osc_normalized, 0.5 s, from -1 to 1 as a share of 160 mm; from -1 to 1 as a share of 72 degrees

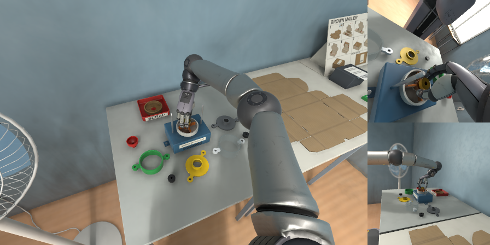R 529 -212 101, 0 0 -100, -74 68 0, 33, tips 13 16 105, 20 62 105, 6 63 106, -8 34 55. Base. Head -22 48. Camera 125 -32 580, 62 -26 -74, -38 -92 0

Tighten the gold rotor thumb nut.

[0.001, 0.004, 0.000, 0.000, 0.000, 0.000, 0.81, 0.003, 0.037, 0.001, -0.001, -0.063, 0.001, 0.000, -0.072, 0.001, 0.000, 0.000, 0.000, 0.000, 0.000, 0.000, 0.000, 0.000]
